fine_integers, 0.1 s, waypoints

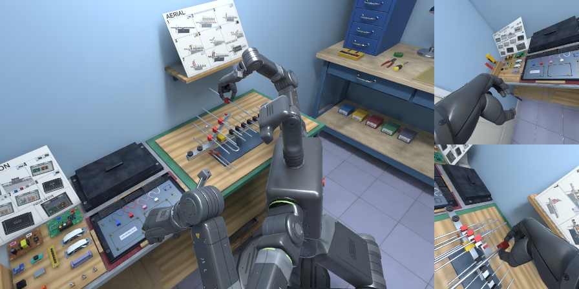R 379 -330 1136, 2 0 -100, 99 -12 2, 11, tips 16 29 124, 15 66 125, 6 45 62, -10 43 56, -22 42 51. L 364 359 1124, 10 1 -100, -99 -9 -10, 35, tips 15 -22 124, 23 -72 125, 6 -72 125, -10 -40 66, -21 -39 60. Base. Camera 94 641 1739, 26 -71 -66, -95 -29 -6
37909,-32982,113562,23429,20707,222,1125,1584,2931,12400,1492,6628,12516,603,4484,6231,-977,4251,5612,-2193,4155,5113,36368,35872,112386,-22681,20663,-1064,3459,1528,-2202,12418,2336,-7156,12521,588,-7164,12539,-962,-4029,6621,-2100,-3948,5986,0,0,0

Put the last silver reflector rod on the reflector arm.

37856,-30872,111799,23112,21201,176,0,1584,4131,12100,1720,5404,12166,603,4490,6228,-989,4233,5625,-2160,4157,5113,36429,35864,112368,-22655,20685,-1067,3413,1602,-2237,12417,2334,-7161,12519,565,-7102,12545,-1041,-4019,6597,-2167,-3950,5926,32,55,1
